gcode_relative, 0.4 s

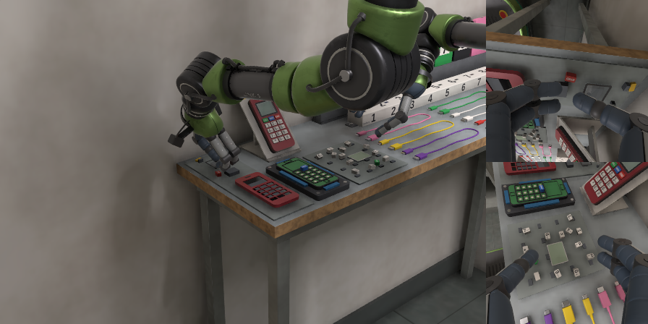R 413 -105 82, 31 65 -69, 95 -27 18, 74, tips 0 -45 146, 12 46 147, -12 46 147. L 541 201 28, -1 -34 -94, 100 0 -1, 12, tips 0 15 129, 12 -14 130, -12 -14 131. Base. Camera -349 811 534, 72 -54 -42, -61 -79 -3

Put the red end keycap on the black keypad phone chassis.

T1 G91 G1 X0.0 Y0.0 Z0.0 A0.0 B0.0 C0.0 S84.9
T2 G91 G1 X0.4 Y0.2 Z-5.2 A0.0 B0.0 C0.0 S12.8
